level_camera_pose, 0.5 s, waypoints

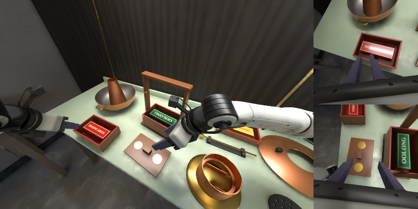R 22 384 238, -45 86 26, 57 5 82, 80. L -368 363 286, -8 83 55, 99 10 -2, 26. Base. Head -6 40. Camera 523, 0 64 76, 100 0 0
R505596309455586526557505582080 L408591321492583555599510498026 B500500500 E500500

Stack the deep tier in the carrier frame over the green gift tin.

R550583320456587523557507582080 L410597324511591539582514444026
